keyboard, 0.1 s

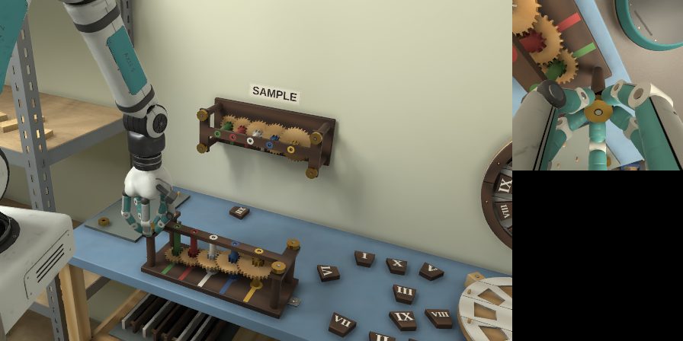R -204 564 877, 0 100 0, -97 0 25, 22, tips 0 -19 146, 19 -6 147, 12 15 147, -11 15 146, -18 -6 147. Base. Camera 688, 3 43 90, 100 -6 0

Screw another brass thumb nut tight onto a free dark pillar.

> e11 x15 thumb 0 3 -2 index -2 1 -2 middle -3 -2 -3 ring 2 -1 -2 little 2 1 -2
